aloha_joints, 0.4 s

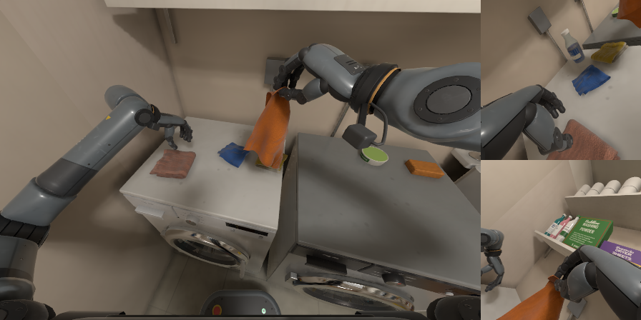R joints 41 128 -27 143 -27 -11 153, 461 -90 1229, 62 41 -67, 56 36 74, 0, tips 18 45 121, 25 61 125, 6 59 125, -13 53 121. L joints 34 57 -20 112 67 -76 8, 602 224 978, -1 0 -100, -83 56 1, 41, tips 16 -18 123, 26 -76 124, 6 -76 124, -15 -76 121. Torso joints 609. Base. Head 0 46. Camera 131 0 1365, 70 0 -72, 0 -100 0
[0.598, 1.002, -0.349, 1.948, 1.166, -1.335, 0.135, 0.43, 0.016, -0.018, 0.123, 0.026, -0.076, 0.124, 0.006, -0.076, 0.124, -0.015, -0.076, 0.121, 0.712, 2.239, -0.469, 2.499, -0.463, -0.187, 2.674, 0.00, 0.018, 0.045, 0.121, 0.025, 0.061, 0.125, 0.006, 0.059, 0.125, -0.013, 0.053, 0.121, 0.609, 0.000, 0.000, 0.000, -0.001, 0.801]

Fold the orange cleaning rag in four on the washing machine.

[0.599, 1.001, -0.349, 1.947, 1.167, -1.335, 0.136, 0.43, 0.016, -0.018, 0.123, 0.026, -0.076, 0.125, 0.006, -0.075, 0.125, -0.016, -0.076, 0.121, 0.466, 2.212, -0.216, 2.479, -0.386, -0.243, 2.611, 0.00, 0.019, 0.060, 0.114, 0.024, 0.045, 0.119, 0.006, 0.051, 0.121, -0.013, 0.054, 0.121, 0.609, 0.000, 0.000, 0.000, -0.001, 0.801]
